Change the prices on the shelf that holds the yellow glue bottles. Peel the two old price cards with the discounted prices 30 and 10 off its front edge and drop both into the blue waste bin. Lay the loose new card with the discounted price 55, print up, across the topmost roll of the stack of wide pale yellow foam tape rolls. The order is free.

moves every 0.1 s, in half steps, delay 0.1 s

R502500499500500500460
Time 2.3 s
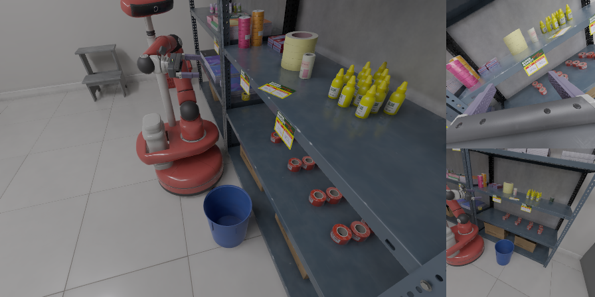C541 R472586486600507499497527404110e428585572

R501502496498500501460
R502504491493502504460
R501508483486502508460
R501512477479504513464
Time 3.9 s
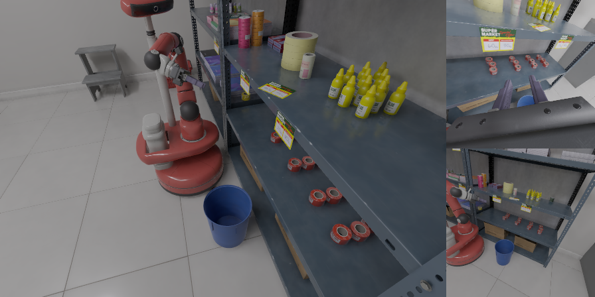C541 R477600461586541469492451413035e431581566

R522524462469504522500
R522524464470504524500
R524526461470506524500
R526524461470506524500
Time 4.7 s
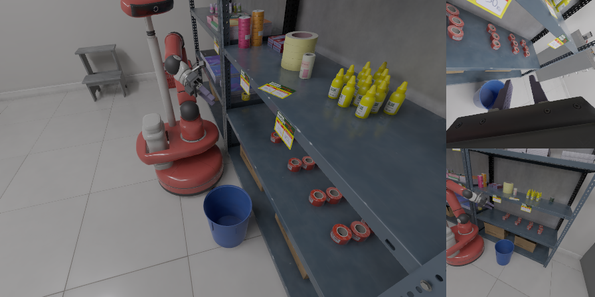C541 R488610445567548444511418443035e433580564

R533522463470504524500
R533522463470506524500
R533522463470506524500
R533522465470504526500
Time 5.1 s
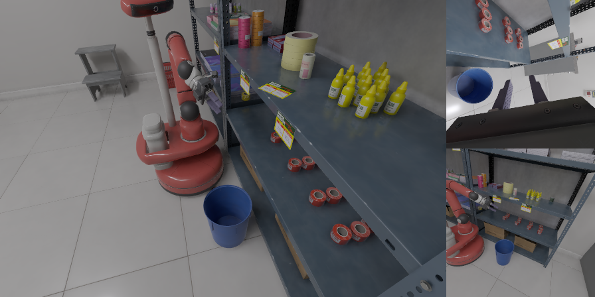C541 R495615438557545431525411462035e434578560

R535520464470504526500
R535518464470506524500
R535518464470506524500
R535518464472506525500
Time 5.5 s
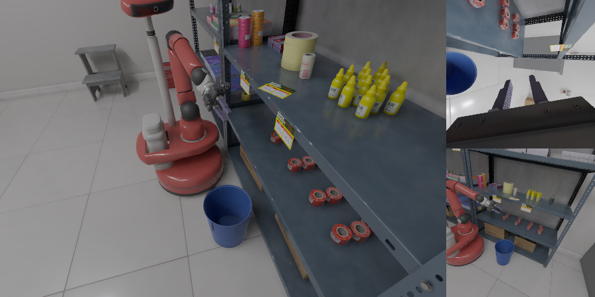C541 R502619430546538420541411481035e436576552

R538516466472504525500
R538514466470504526500
R538512466470506524500
R536510466470506524500
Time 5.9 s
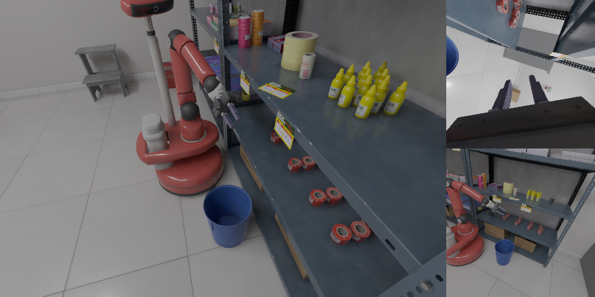C541 R510623423537528411557418497035e442573541

R538510466472506525500
R538508466472506525500
R538506466470506524500
R538504467470506524500
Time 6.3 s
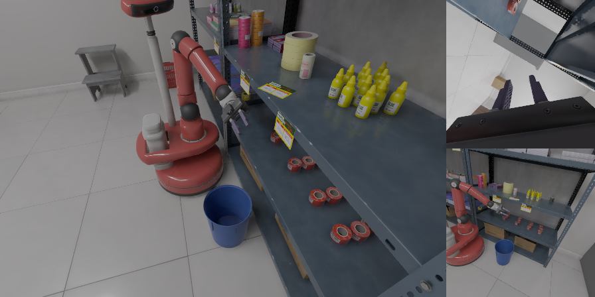C541 R518624415529515405571430511035e449572526

R536502468470506524500
R536500468470506524500
R536498468470506526500
R536494468470506526500
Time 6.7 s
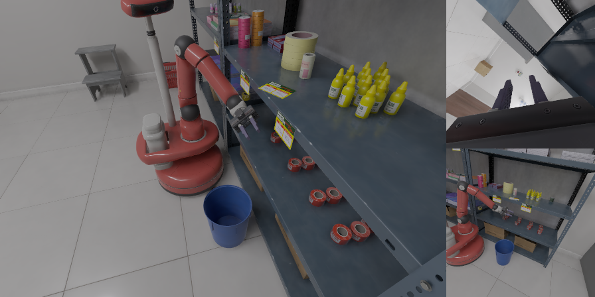C541 R526625408523499403583448521035e456574509

R535490471470506524500
R533488471469506522500
R531486470470506524500
R529482470470506524500
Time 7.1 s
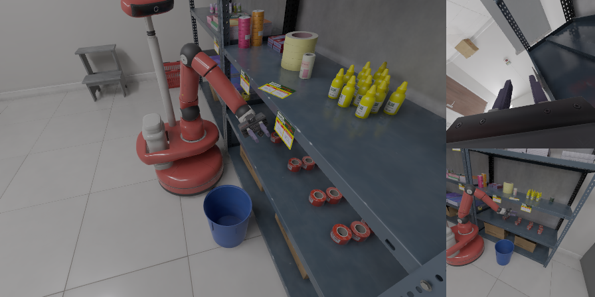C541 R533623402521482404592469526035e464579496

R527478471469506522500
R525476472469506522500
R522470475471506521500
R520462477474504518500
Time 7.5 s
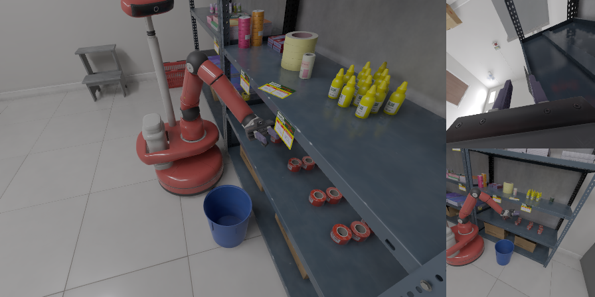C541 R539618395521465409596490526035e470584488

R513452481479502513500
R508448485488502508500
R504448493493502504500
R501454496
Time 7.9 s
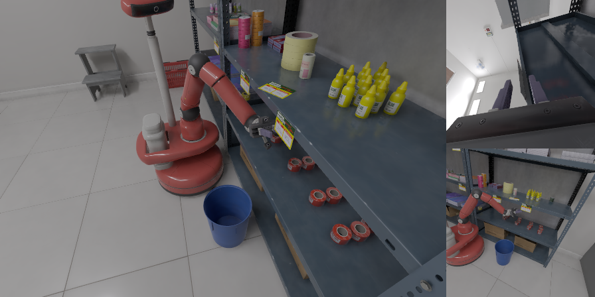C541 R541608392522457413597500524035e471585488

R499466498
R498478499
hold
R498494501
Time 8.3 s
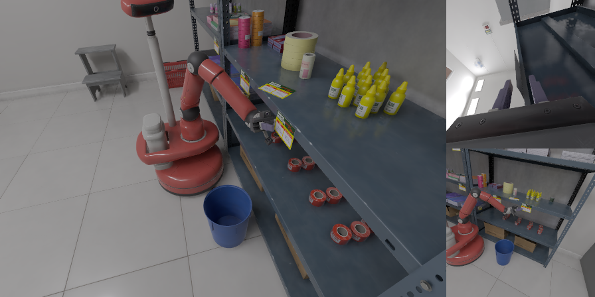C541 R541603391522456413597500524035e470583489

hold
hold
hold
R498498501
hold
R496496501
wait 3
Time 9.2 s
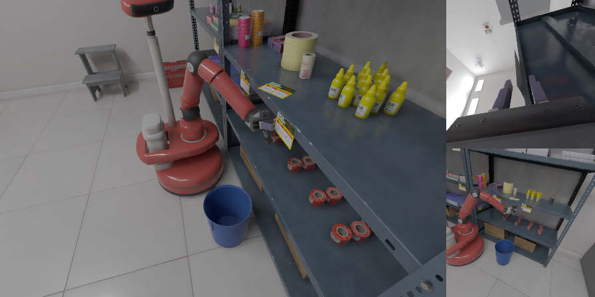C541 R541603391522456413597500524035e470583490

R498498501500500500464
hold
hold
hold
hold
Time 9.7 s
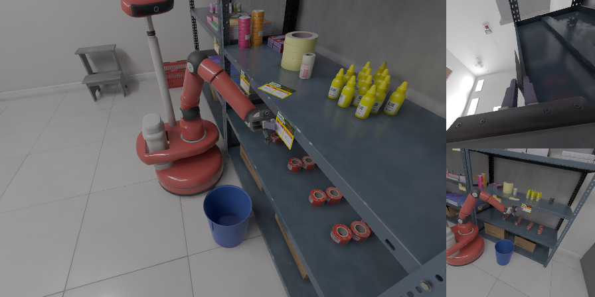C541 R541603391522456413597500524000e470583490

hold
hold
R498498501498500507500
R496496501496500516500
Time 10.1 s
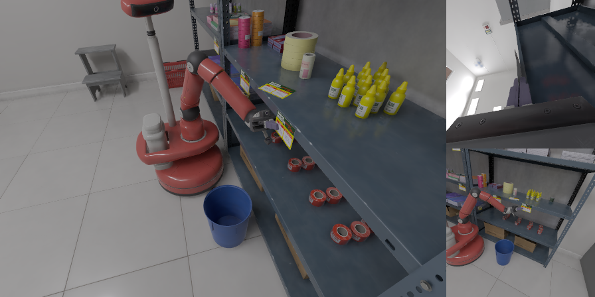C541 R541603391522457413597501524000e469583490

R492496500493500525500
R489496499491500532500
R485494498490500536500
R482494497490500536500
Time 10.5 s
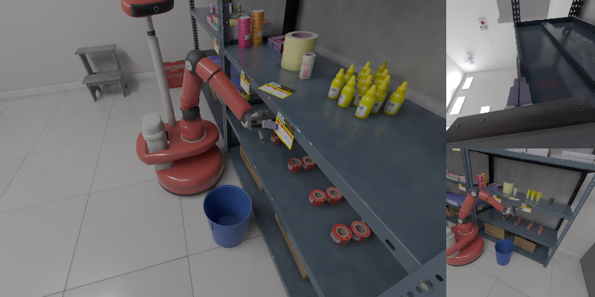C541 R540603391532458415595522524000e467581492

R480492498490500536500
R478492496490502536500
R476490497490502536500
R474490495490502535500
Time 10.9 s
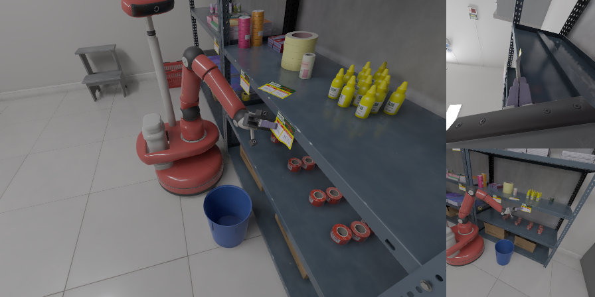C541 R539603391544462418584549522000e464579496

R471488494490502535500
R467488493490502535500
R462486493490502535500
R457488490490504530500
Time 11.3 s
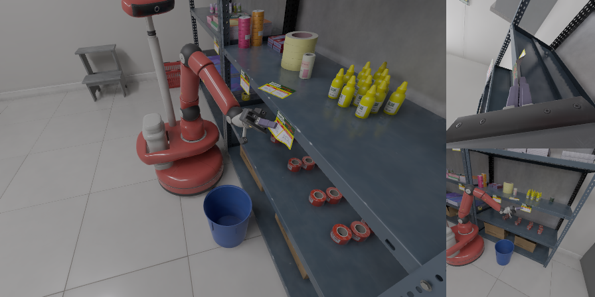C541 R539602391554471421566573518000e460577500

R448492488492504523500
R437496486494504516500
R423504481497504509500
R412510479497506505500
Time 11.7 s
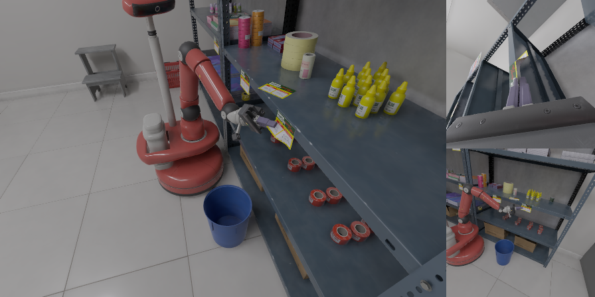C541 R537602390560478423550585515001e457576502

R458510498
R489510499499500502500
R501504502
hold
